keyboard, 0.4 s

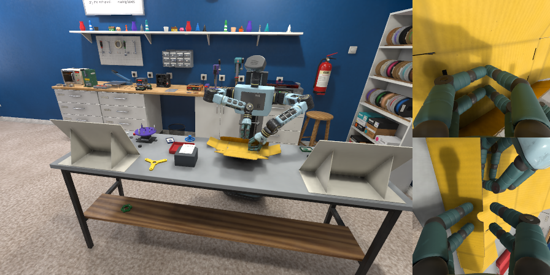R 280 574 1266, -18 77 -62, -22 -64 -73, 24, tips 19 -19 131, 19 21 131, -19 20 131, -19 -20 131. L 318 627 1193, -51 85 15, -81 -53 24, 0, tips 19 11 131, 19 0 125, -19 0 125, -19 11 131. Base. Camera 637, 1 42 91, 100 -2 0

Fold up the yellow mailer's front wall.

R> a25 f5 w56 k1 L> thumb 0 1 0 index 0 -2 0
